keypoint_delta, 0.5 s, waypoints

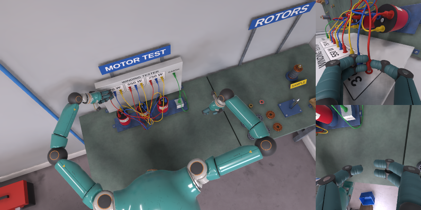R 234 1356 583, -22 98 2, 93 20 30, 22, tips 0 -20 130, 12 19 131, -12 19 130. L -348 1306 674, 61 69 38, -69 70 -17, 4, tips 0 12 130, 12 -8 130, -12 -9 131. Base. Camera 1548, -5 90 43, 100 5 0

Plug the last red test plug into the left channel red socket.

R500500501496500498504501500t500499500i500501500m500500500 L497499507503497502497503500t500477482i500517489m500521486 B500500500
